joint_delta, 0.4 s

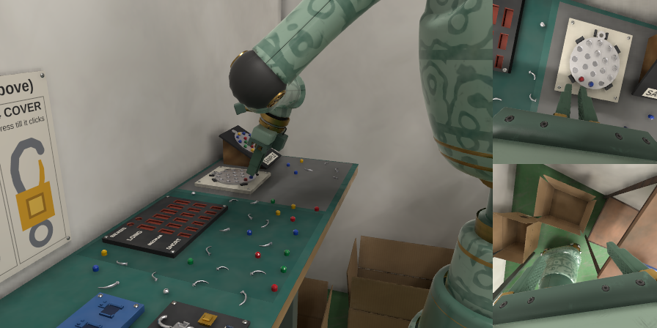R joints 32 -10 16 90 97 155 97, 479 -267 153, 0 0 -100, 0 -100 0, 110. L joints 5 49 -28 106 50 -96 118, 374 405 53, 22 30 -93, 81 -59 0, 13. Torso joints 420. Base. Camera -585 639 392, 93 -21 -31, -22 -97 -1

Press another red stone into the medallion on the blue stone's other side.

R500500500502495505495500 L377511479667452415653500 T499 B500500500
